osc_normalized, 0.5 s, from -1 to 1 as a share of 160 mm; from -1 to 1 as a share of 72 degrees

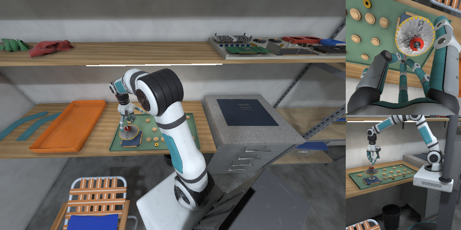R 604 52 203, 0 0 -100, 96 28 0, 12, tips 0 -14 147, 94 -30 143, 8 11 147, -8 11 147, -96 -31 142. Base. Camera 8 139 781, 57 -42 -71, -59 -81 0

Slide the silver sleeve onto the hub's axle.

[-0.035, 0.242, 0.016, 0.003, 0.001, -0.075, 1.00, 0.000, 0.000, 0.000, 0.000, 0.000, 0.000, 0.000, 0.000, 0.000, 0.000, 0.000, 0.000, 0.000, 0.000, 0.000, 0.000, 0.000, 0.000]
